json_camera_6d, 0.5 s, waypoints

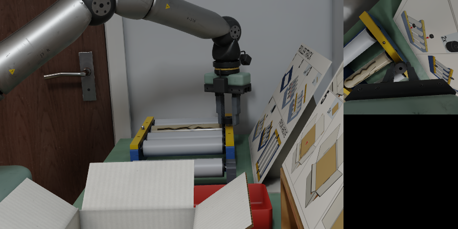R 146 13 1366, 6 98 21, 82 8 -57, 31. Camera 400, -6 -98 -21
{"arm": {"position": [0.146, 0.013, 1.366], "rotation": [0.574, -0.206, 0.793, 0.817, 0.078, -0.571], "gripper": 0.031}}

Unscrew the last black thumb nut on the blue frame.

{"arm": {"position": [0.146, 0.012, 1.366], "rotation": [0.186, -0.223, 0.957, 0.981, -0.015, -0.194], "gripper": 0.000}}
